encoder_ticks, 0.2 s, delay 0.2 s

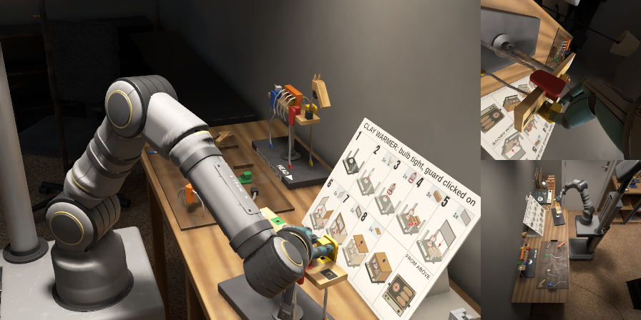R joints 37 25 -24 103 -108 -99 -28, 427 -204 221, 91 17 -38, -19 98 0, 5, tips 13 27 104, 13 51 105, 6 38 53. Torso joints 574. Base. Camera 43 -902 761, 29 85 -44, 95 -32 0
2464,2336,1776,3218,824,921,1728,5,13,27,104,13,51,105,6,38,53,574,0,0,2048

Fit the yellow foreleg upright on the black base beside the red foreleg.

2465,2337,1775,3221,823,922,1724,0,16,52,94,18,27,94,6,38,53,574,0,0,2048
